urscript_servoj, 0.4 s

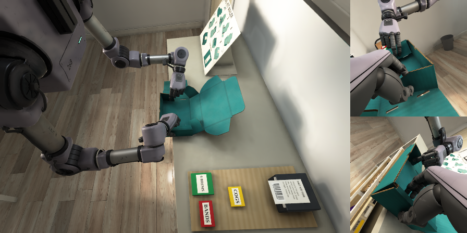R joints -15 5 108 -135 73 84, 349 -87 845, 35 4 -94, 7 100 7, 38, tips 15 20 125, 23 72 126, 5 73 125, -11 40 66, -27 38 60. L joints 7 9 78 -121 102 91, 351 113 835, -25 -21 -94, 6 97 -24, 0, tips 12 -41 121, 21 -55 126, 5 -44 63, -12 -43 56, -28 -41 51. Torso joints 672. Base. Camera 389 -488 1559, -3 55 -83, 100 -6 -8
servoj([-0.2557, 0.0887, 1.8930, -2.3486, 1.2782, 1.4714]) # right
rq_move(155) # right
set_thumb([0.015, 0.020, 0.125]) # right
set_index([0.023, 0.072, 0.126]) # right
set_middle([0.005, 0.073, 0.125]) # right
set_ring([-0.011, 0.040, 0.066]) # right
set_little([-0.027, 0.038, 0.060]) # right
servoj([0.1191, 0.1643, 1.3601, -2.1101, 1.7772, 1.5864]) # left
rq_move(255) # left
set_thumb([0.012, -0.041, 0.121]) # left
set_index([0.021, -0.055, 0.126]) # left
set_middle([0.005, -0.044, 0.063]) # left
set_ring([-0.012, -0.043, 0.056]) # left
set_little([-0.028, -0.041, 0.051]) # left
set_torso([0.672])
set_base([0.000, 0.000, 0.0000])

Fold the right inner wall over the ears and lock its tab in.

servoj([-0.2584, 0.0886, 1.8894, -2.3479, 1.2749, 1.4664]) # right
rq_move(159) # right
set_thumb([0.015, 0.021, 0.125]) # right
set_index([0.023, 0.070, 0.126]) # right
set_ring([-0.011, 0.040, 0.067]) # right
servoj([0.1271, 0.2215, 1.4691, -2.0098, 1.7682, 1.5772]) # left
rq_move(208) # left
set_thumb([0.015, -0.022, 0.124]) # left
set_index([0.022, -0.070, 0.125]) # left
set_middle([0.005, -0.042, 0.071]) # left
set_ring([-0.012, -0.040, 0.063]) # left
set_little([-0.028, -0.040, 0.055]) # left
